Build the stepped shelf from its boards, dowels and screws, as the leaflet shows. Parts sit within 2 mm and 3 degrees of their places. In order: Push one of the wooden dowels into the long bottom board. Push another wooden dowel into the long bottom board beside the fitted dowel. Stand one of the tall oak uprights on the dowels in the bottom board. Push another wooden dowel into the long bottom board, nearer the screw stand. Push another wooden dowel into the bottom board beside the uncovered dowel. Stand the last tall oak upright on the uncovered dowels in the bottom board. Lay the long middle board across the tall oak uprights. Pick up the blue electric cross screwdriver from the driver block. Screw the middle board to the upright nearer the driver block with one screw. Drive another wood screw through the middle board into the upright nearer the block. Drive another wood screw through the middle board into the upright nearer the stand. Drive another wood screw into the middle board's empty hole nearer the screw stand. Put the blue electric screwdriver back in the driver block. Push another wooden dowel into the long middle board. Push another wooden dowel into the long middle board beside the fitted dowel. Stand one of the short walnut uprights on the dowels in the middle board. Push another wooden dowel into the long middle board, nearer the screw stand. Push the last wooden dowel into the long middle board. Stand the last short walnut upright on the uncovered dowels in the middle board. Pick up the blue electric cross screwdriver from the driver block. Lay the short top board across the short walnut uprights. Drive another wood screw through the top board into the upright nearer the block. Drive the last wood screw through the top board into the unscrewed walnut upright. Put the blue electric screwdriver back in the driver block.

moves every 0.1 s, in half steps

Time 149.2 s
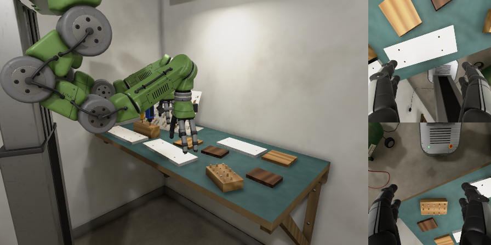C517 R500576446500600500465500594126t518426647i518574647m482574647r482426647e441541406 L481576528500600500535500406126t518574647i518426647m482426647r482574647e414540501

R498498500 L498498500
hold
hold
hold
R498500498
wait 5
Rt500498499i500503499m500503499r500497499
Rt500490495i500510495m500510495r500490495
Rt500481488i500520489m500520489r500480489
Rt500477483i500524484m500524484r500476484
Rt500482485i500520486m500520486r500480486
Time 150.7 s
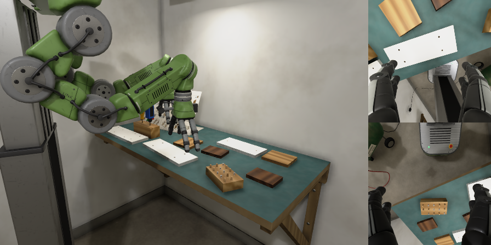C517 R500576446500600500465500594126t518405633i518594635m482594635r482406635e441541406 L481576528500600500535500406126t518574647i518426647m482426647r482574647e414540501

hold
hold
hold
L500500500
L508500501
L519498508
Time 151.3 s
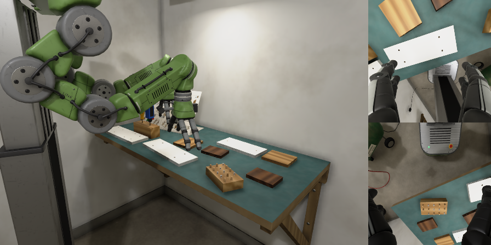C517 R500576446500600500465500594126t518399627i518602629m482602629r482398629e441541406 L482577528500600500535500406126t518574647i518426647m482426647r482574647e415540501

L538498515
L555498522
L563498524
L561498523e557492523
L545498519e542490516
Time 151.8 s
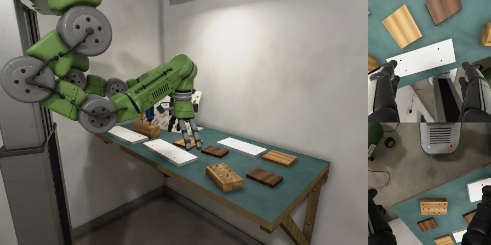C517 R500577446500600500465500594126t518399627i518602629m482602629r482398629e441541406 L496577534499600499535500406126t518574647i518426647m482426647r482574647e429538507

L528498511e526492511
L511498504e511498504
Le502500500
hold
hold
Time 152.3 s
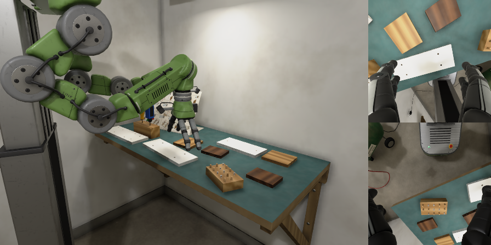C517 R500576446500600500465500594126t518399627i518602629m482602629r482398629e441541406 L500576535500600500535500406126t518574647i518426647m482426647r482574647e432537508

hold
hold
hold
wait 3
R503502494498500498500
R512506488495498495500
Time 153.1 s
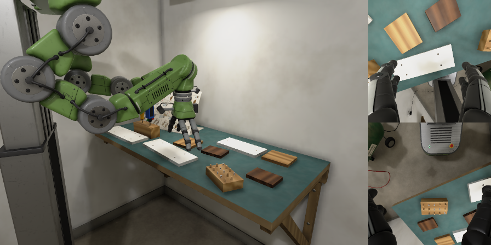C517 R501577445501600499465501594126t518399627i518602629m482602629r482398629e441541406 L500576535500600500535500406126t518574647i518426647m482426647r482574647e432537508

R522508480491496492500
R532512471487496492500
R541514463484494489500
R553516457481492484500e509508506
R562516450475490481500e511510506
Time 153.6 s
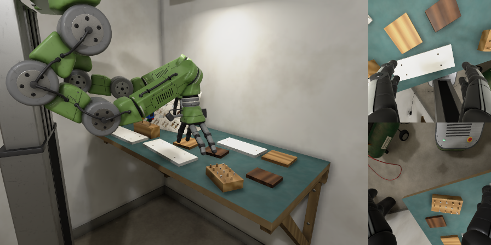C517 R513581436511598485461518590126t518399627i518602629m482602629r482398629e443543407 L500576535500600500535500406126t518574647i518426647m482426647r482574647e432537508

R569512444471488478500e513510506
R579510437469486478500e515510507
R586506432466484475500
R594500430462482475500
R600492431460480474500e523516508
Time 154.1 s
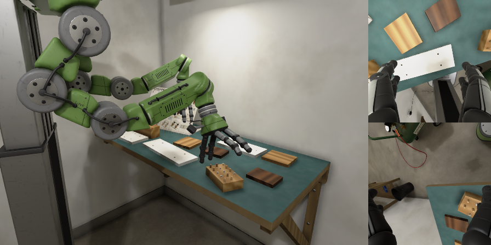C517 R536582418533586460456551574126t518399627i518602629m482602629r482398629e448546409 L500576535500600500535500406126t518574647i518426647m482426647r482574647e432537508

R606486432458478474500e525510509
R611478437456474474500
R612472443454470473500
R615466450452468473500
R615464460450464474500 L496500499
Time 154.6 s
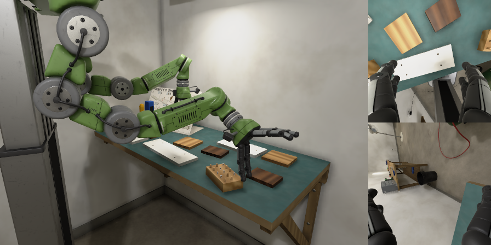C517 R567575403561555443457583534126t518399627i518602629m482602629r482398629e456550411 L500576535500600500535500406126t518574647i518426647m482426647r482574647e432537508

R615462472449462478500e534508502
R615462485451460481500e538502501
R611464496452456483500
R606470507452454485500
R598476520452452487500
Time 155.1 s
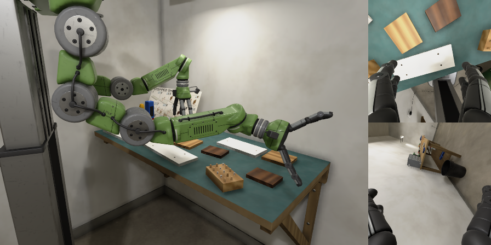C517 R597566402586521454467592480126t518399627i518602629m482602629r482398629e467551412 L500576535500600500535500406126t518574647i518426647m482426647r482574647e431538508

R590486529453450489500
R583494536457448492500
R572504542460448497500 L498498500
R560512548462448499500
R548522549464448499500
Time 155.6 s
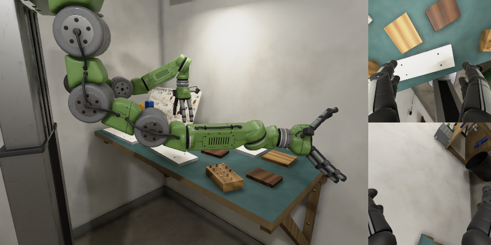C517 R618566413599506492490577437126t518399627i518602629m482602629r482398629e478551410 L500576535500600500535500406126t518574647i518426647m482426647r482574647e431538508

R536530547467450502500
R525538543469450504500
R515540541470452507500
R503544537474454507500
R494542531478456508500
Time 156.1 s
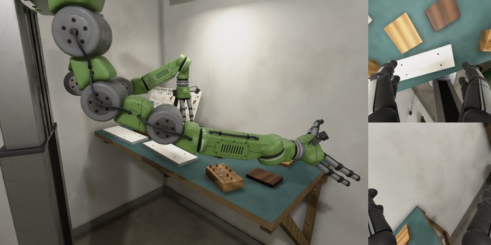C517 R623577425594513530518557420126t518399627i518602629m482602629r482398629e488548406 L500576535500600500535500406126t518574647i518426647m482426647r482574647e431538508

R485542526480458509500
R480540523482460509500
R476538518484464509500
R475532514486468508500
R474528509488472508500
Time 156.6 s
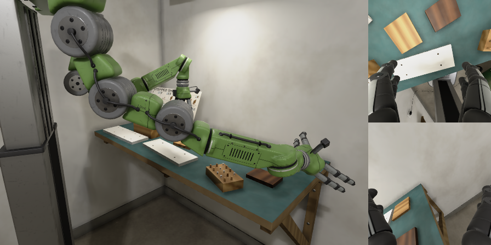C517 R617587431579526556540548422126t518399627i518602629m482602629r482398629e495544401 L500576535500600500535500406126t518574647i518426647m482426647r482574647e431538508

R475524505491476506500
R479518504493482505500
R481514503495486505500
R486508501495490503500
R490504500498494502500
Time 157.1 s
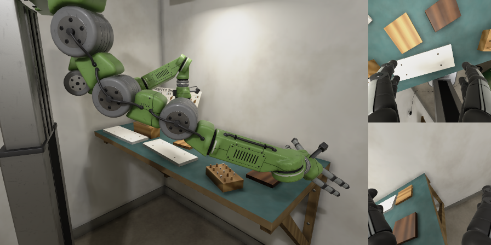C517 R613592431569532564549545425126t518399627i518602629m482602629r482398629e498542398 L500576535500600500535500406126t518574647i518426647m482426647r482574647e431538508

hold
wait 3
R496496501
R494494501
hold
hold
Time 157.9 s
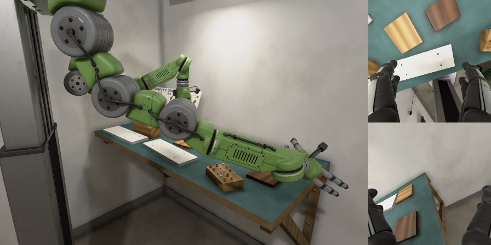C517 R612592432569532565549545425126t518399627i518602629m482602629r482398629e498542398 L500576535500600500535500406126t518574647i518426647m482426647r482574647e431538508

hold
hold
B500493505
B501481514
B502466524
B503456531
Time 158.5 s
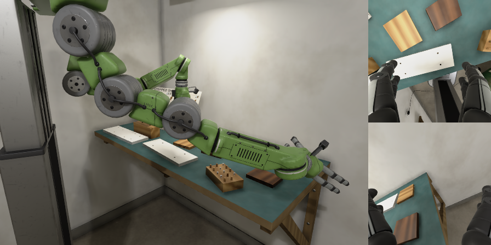C517 R614591434567532567552545427126t518399627i518602629m482602629r482398629e502542395 L498577534500600499538499408126t518574647i518426647m482426647r482574647e432538502

B503450535
B503450535
B503456531
B502468524
B501483514
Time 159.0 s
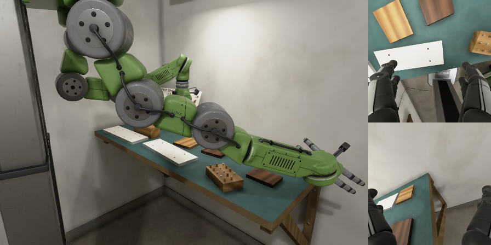C517 R626592435558532575559546434126t518399627i518602629m482602629r482398629e517542386 L499576520500600500548501412126t518574647i518426647m482426647r482574647e435538484

hold
hold
hold
hold
hold
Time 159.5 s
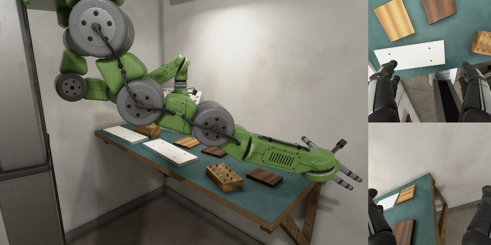C517 R625592438558532575560545434126t518399627i518602629m482602629r482398629e518542386 L498577522500600499549499413126t518574647i518426647m482426647r482574647e435538483

hold
hold
hold
hold
hold
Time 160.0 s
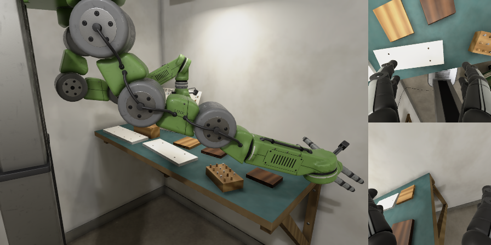C517 R626592436558532575560545434126t518399627i518602629m482602629r482398629e518542385 L498576521500600500549500413126t518574647i518426647m482426647r482574647e435538483

L504506489500496500500t500497500i500503500m500503500r500497500
L515516472500494500500t500492500i500509500m500509500r500491500e505506493
L529530451500488500500t500488500i500512500m500512500r500488500e507510485
L541540430500482500500t500489500i500511500m500511500r500489500e511516482
L550550416500478498500t500492500i500511500m500511500r500489500
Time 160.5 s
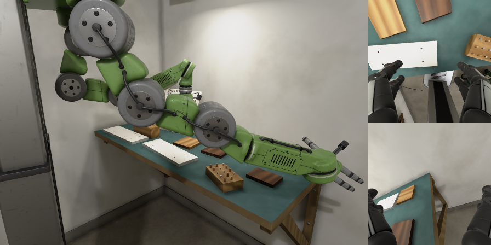C517 R626592437558532575560545434126t518399627i518602629m482602629r482398629e518542386 L504582512499600500556500417108t518562647i518438647m482438647r482562647e437540480

L556554407500476498500t500494500i500511500m500511500r500489500
L557558403498474498500t500495500i500511500m500511500r500489500
L556558405498474498500t500495500i500511500m500511500r500489500
L556558407498474498500t500493500i500511500m500511500r500489500
L553556412500476498500t500492500i500511500m500511500r500489500
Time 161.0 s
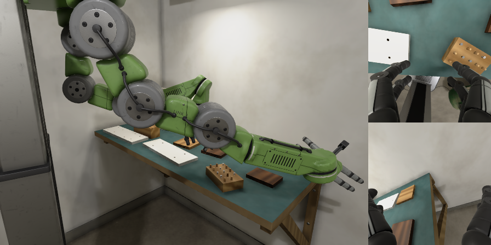C517 R626592437558532575560545434126t518399627i518602629m482602629r482398629e518542386 L520598487499600500574501432083t518553647i518454647m482454647r482546647e445549474

L542552428500482498500t500491500i500512500m500512500r500488500
L530544447499486496500t500491500i500512500m500512500r500488500
L516532470t500491500i500512500m500512500r500488500
L504518489498496498500t500491500i500512500m500512500r500488500
L500508498t500489500i500513500m500513500r500487500
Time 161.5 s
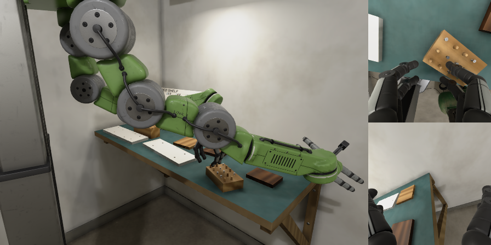C517 R626592436558532575560545434126t518399627i518602629m482602629r482398629e518542386 L527608475500600500581500441052t518539647i518471647m482471647r482529647e450553471

L498502502t500488500i500513500m500513500r500487500
Lt500487500i500506500m500506500r500494500
Lt500487500i500505500m500505500r500495500
Lt500493499i500502499m500502499r500498499
Lt500491497i500517494m500517494r500483494
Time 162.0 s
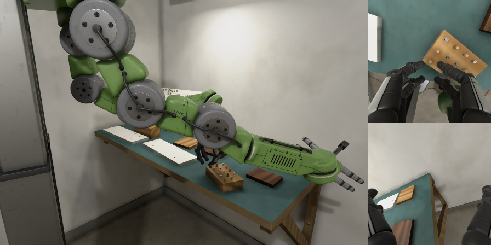C517 R626592436558532575560545434126t518399627i518602629m482602629r482398629e518542386 L527609475500600500581500441022t518521647i518483647m482483647r482517647e450553471

Lt500497500i500501500m500501500r500499500
L496498501t500493498i500509497m500509497r500491497
Lt500483493i500520490m500520490r500480490
L498498502t500500501i500495502m500495502r500505502
Li500489504
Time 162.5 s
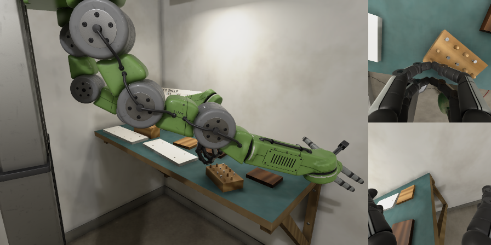C517 R626592436558532575560545434126t518399627i518602629m482602629r482398629e518542386 L527609475500600500581500441000t518510643i518497642m482494643r482506643e450553471

L498498502r500510503
L498500502m500495501
L498504500
L498510498
L498516498
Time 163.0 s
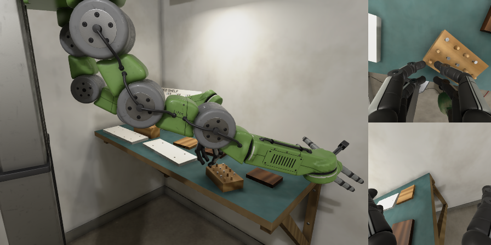C517 R626592436558532575560545434126t518399627i518602629m482602629r482398629e518542386 L527610475500600500581500441016t518516647i518484646m482484646r482516646e450553471

L498520500
L498518500
L498514500
L498510500
hold
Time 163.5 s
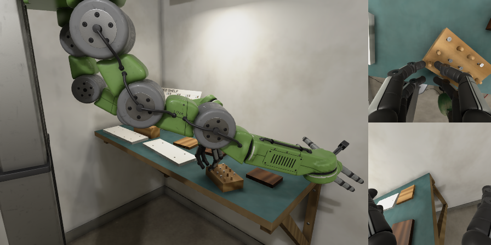C517 R626592436558532575560545434126t518399627i518602629m482602629r482398629e518542386 L527614474500600500581500441016t518516647i518484646m482484646r482516646e450555470

hold
L498500500
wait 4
L496500501
Lt500497500i500503500m500503500r500498500
Lt500495500i500505500m500505500r500496500
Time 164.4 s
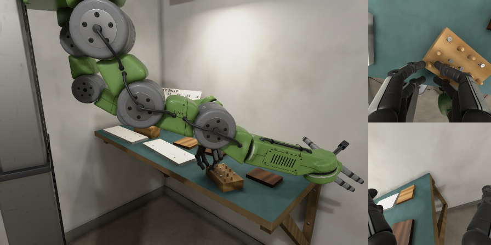C517 R626592436558532575560545434126t518399627i518602629m482602629r482398629e518542386 L527615474500600500581500441015t518516647i518485647m482485646r482516646e450555470

Lt500495500r500496500
Lt500495500i500505500m500505500r500496500
Lt500495500i500505500m500505500r500496500
Lt500499500i500501500m500505500r500496500
Lm500505500r500495500
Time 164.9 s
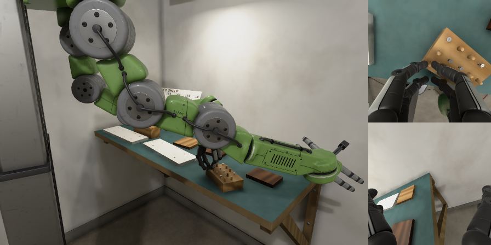C517 R626592436558532575560545434126t518399627i518602629m482602629r482398629e518542386 L527615474500600500581500441005t518510647i518489647m482492647r482510646e450555470

Li500500499m500504500r500495500
Lr500495500
Lt500495498i500506498m500505498r500496498
Lt500492497i500512496m500510495r500491495
Lt500492497
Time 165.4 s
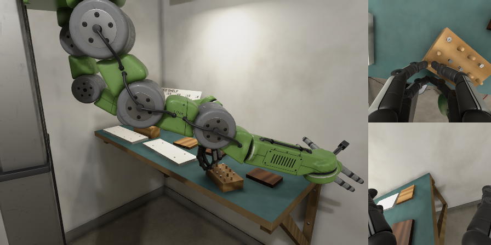C517 R626592436558532575560545434126t518399627i518602629m482602629r482398629e518542386 L527615474500600500581500441004t518509647i518490647m482494647r482507646e450555470

Lt500492497i500511496m500510495
hold
hold
L498496500t500493497i500509496m500508496r500493497
L498494500t500496498i500506498m500505498r500496498
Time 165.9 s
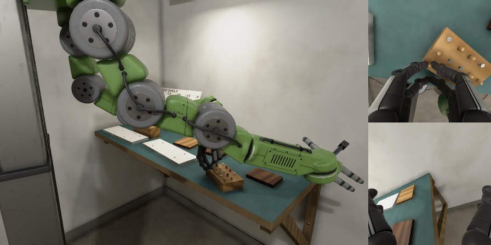C517 R626592436558532575560545434126t518399627i518602629m482602629r482398629e518542386 L527615474500600500581500441003t518509647i518490647m482495646r482507646e450555470

L498492502m500504498
L498492502r500496498
hold
hold
hold
L498494500
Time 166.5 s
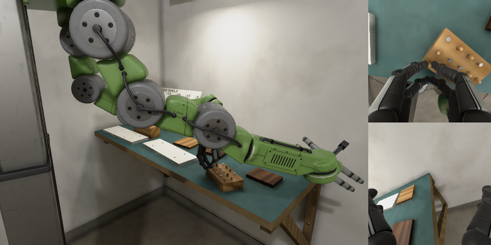C517 R626592436558532575560545434126t518399627i518602629m482602629r482398629e518542386 L527613474500600500581500441004t518510647i518490647m482495646r482507646e450554470

L498488500
L498480500
L496472501
L495466503
L495462505
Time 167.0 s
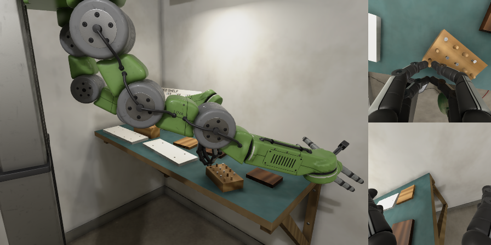C517 R626592436558532575560545434126t518399627i518602629m482602629r482398629e518542386 L527608474501600500581499441004t518510647i518490647m482495646r482507646e450553470

L489468514500496502500
L483474523500494502500
L475484534500492500500
L470492543500490500500
L464498550502486500500
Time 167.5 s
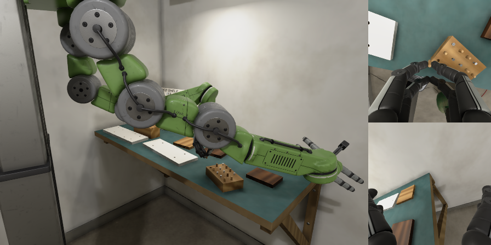C517 R626592436558532575560545434126t518399627i518602629m482602629r482398629e518542386 L523602481500600500584500446004t518510647i518490647m482495646r482507646e447552473

L464502554502486500500
L461504556500486500500
L461504556500484500500
L461504556500484502500
L461504556500486502500
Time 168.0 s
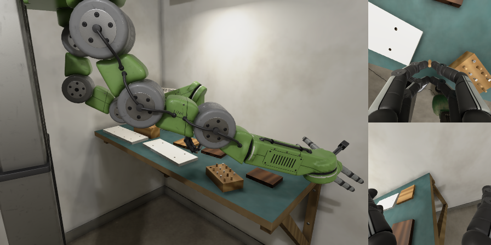C517 R626592436558532575560545434126t518399627i518602629m482602629r482398629e518542386 L513603496500600500591500458004t518510647i518490647m482495646r482507646e440554476

L463504556502486500500
L461506556502486500500
L461504556500486500500
L461504556500486500500
L463504556502484500500
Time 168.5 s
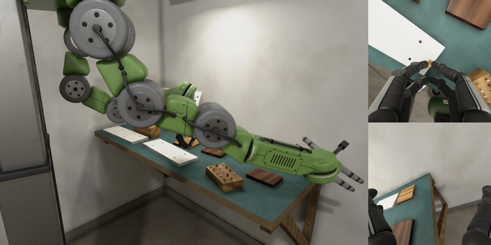C517 R626592437558532575560545434126t518399627i518602629m482602629r482398629e518542386 L504605511500600500595500470004t518510647i518490647m482495646r482507646e434555479

L464504554502484500500
L462504554500486500500
L462504554500486500500
L461504556502486500500
L461504556502486500500
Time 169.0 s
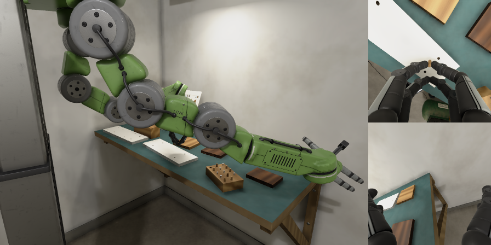C517 R626592437558532575560545434126t518399627i518602629m482602629r482398629e518542386 L494606525500600500599500484004t518510647i518490647m482495646r482507646e431556482

L463504556500486500500
L464504554500486500500
L462504554502486502500
L462504554502486502500
L463504556500484500500
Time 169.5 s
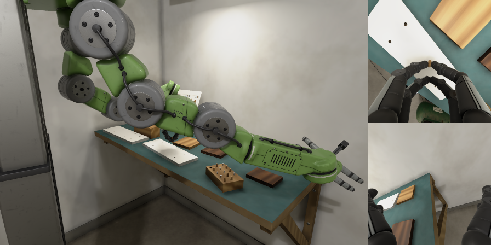C517 R626592437558532575560545434126t518399627i518602629m482602629r482398629e518542386 L485607540500600500600500496004t518510647i518490647m482495646r482507646e430556487

L461504556500484500500
L462504554502486500500
L464504552502486500500
L466506551502486500500
L470510543500488500500
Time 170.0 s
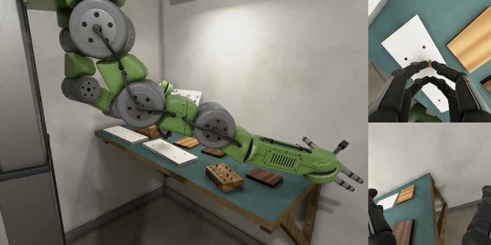C517 R626592437558532575560545434126t518399627i518602629m482602629r482398629e518542386 L475609554500600500599500510004t518510647i518490647m482495646r482507646e429555493

L475512534500492500500
L483514523500494500500
L490512512
L495508503502498500500
L498504500
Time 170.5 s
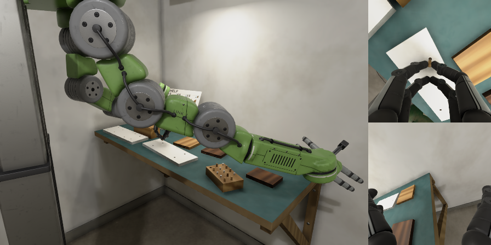C517 R626592437558532575560545434126t518399627i518602629m482602629r482398629e518542386 L472612560500600500599501515004t518510647i518490647m482495646r482507646e429556496

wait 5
L498498498
hold
hold
hold
L500502500
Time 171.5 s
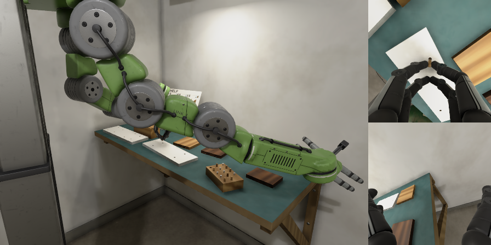C517 R626592437558532575560545434126t518399627i518602629m482602629r482398629e518542386 L472613560500600500599500515004t518510647i518490647m482495646r482507646e429556496

L500504500
L498508498
L498510498
L498514500
L498514500
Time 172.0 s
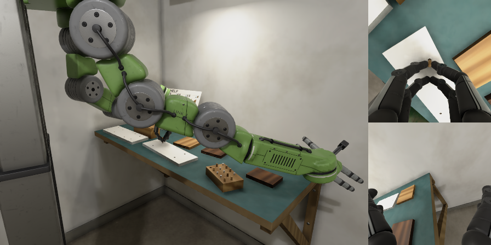C517 R626592437558532575560545434126t518399627i518602629m482602629r482398629e518542386 L472616560499600500599501515004t518510647i518490647m482495646r482507646e429556496

L498512500
L498508498
L498504498
L498504498t500497499i500507497
Lt500496499i500508497m500505498r500495498
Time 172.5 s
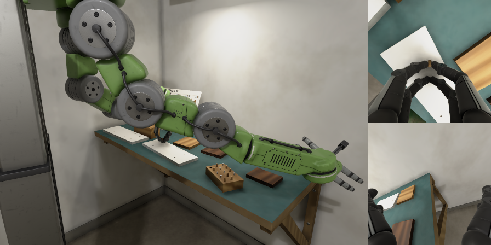C517 R626592437558532575560545434126t518399627i518602629m482602629r482398629e518542386 L472617560499600500599500515004t518509647i518490647m482495646r482507646e429557496

Li500509496m500506497r500494497
Lt500494498i500510496m500507497r500493497
Li500511495m500508496r500492496
Lt500495498i500509497m500507497r500494498
Lt500498499i500503499m500502499r500498499
Lt500501500i500499500m500499500r500501500
Lt500502500i500499500m500498500r500501500
Lt500502500i500498500m500498500r500502500
Lt500503500i500498500m500497500r500503500
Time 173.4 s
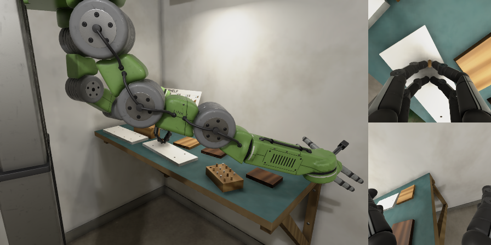C517 R626592437558532575560545434126t518399627i518602629m482602629r482398629e518542386 L472618560499600500599501515008t518512647i518488647m482493646r482509646e429557495

Lt500504500i500496500m500496500r500504500
Lm500495500
Lt500501500i500499500m500495500r500503500
hold
hold
L498496500r500501501
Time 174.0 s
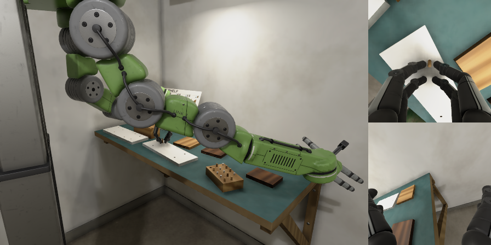C517 R626592437558532575560545434126t518399627i518602629m482602629r482398629e518542386 L472617560499600500599500515013t518515647i518485647m482487646r482513646e429557496

L498494500
L498488500
L498482498t500496500i500503500m500502501r500497500
L498480498t500494500i500505500m500504501r500494500
L498482500t500494500i500505500m500505500
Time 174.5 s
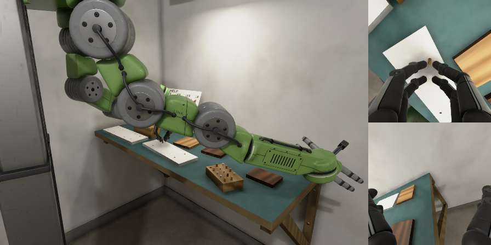C517 R626592437558532575560545434126t518399627i518602629m482602629r482398629e518542386 L472614559500600500599500515008t518511647i518488647m482488647r482512647e429556495

Lt500494500i500505500m500506500r500494500
L498496500t500495500i500505500m500506500r500494500
Li500505500m500505500
L500500500t500495498i500506497m500506497r500494497
L498504498t500493496i500510495m500510495r500490495
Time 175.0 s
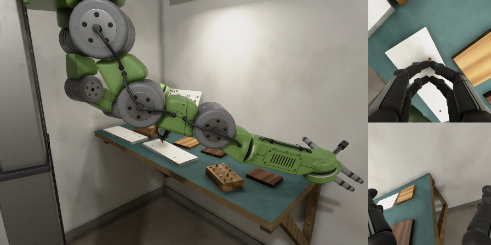C517 R626592437558532575560545434126t518399627i518602629m482602629r482398629e518542386 L472613560499600500599501515000t518506647i518493647m482493647r482506647e429556496

L498508498t500496498i500506498m500506498r500494498
L496512497t500495498i500507498m500507498r500493498
L498512498
L496516497t500493497i500510496m500510495r500490495
L496520497
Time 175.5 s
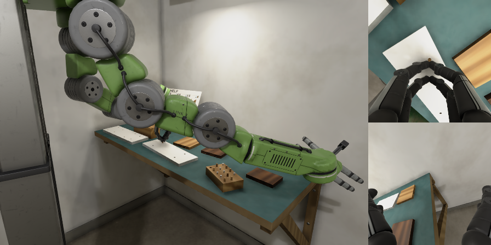C517 R625592436558532575560545434126t518399627i518602629m482602629r482398629e518542386 L472615559500600501599500515000t518504646i518493647m482494647r482506647e429557495

L494524497
L495526495498500500500
L493528495
L493530495
L493530495
